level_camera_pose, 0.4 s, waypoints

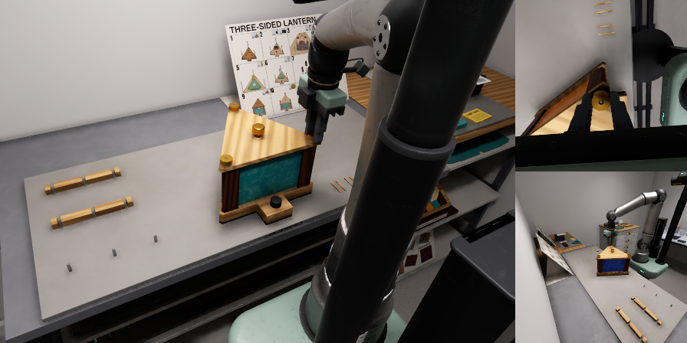R 154 471 722, 0 100 0, 44 0 -90, 23. Base. Camera 660, 4 63 77, 100 -6 0
R538618431500600500544500410023 B500500500

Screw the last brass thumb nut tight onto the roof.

R538618431500600500456500410016
